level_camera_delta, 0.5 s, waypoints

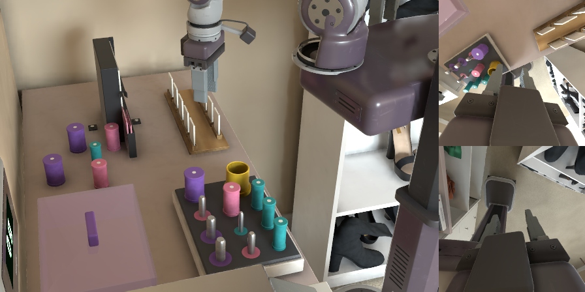R 378 540 1338, 1 100 -1, 68 0 74, 56. L -28 609 1116, 1 100 -1, 39 0 92, 40. Base. Camera 1616, 0 56 83, 100 0 0

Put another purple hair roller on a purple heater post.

R501500501500500500500 L500500501500501500500 B500503488
